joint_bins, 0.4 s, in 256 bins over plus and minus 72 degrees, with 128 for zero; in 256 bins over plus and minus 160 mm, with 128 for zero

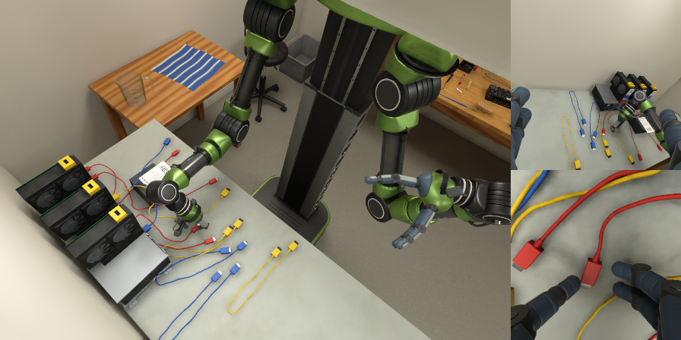R joints -6 23 76 40 -111 85, 563 -107 891, -6 -2 -100, 39 -92 0, 31, tips 0 -24 145, 12 24 147, -12 24 147. L joints 66 19 137 133 -107 100, 368 352 1346, 81 -50 -29, -40 -85 34, 126, tips 0 75 145, 12 -74 147, -12 -74 147. Torso joints 689. Base. Camera 810 293 1934, -46 -31 -83, -64 76 7

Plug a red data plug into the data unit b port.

128 128 130 128 127 129 26 128 133 127 128 124 127 128 124 127 128 128 128 128 128 128 255 128 128 128 128 128 128 128 128 128 128 128 128 128
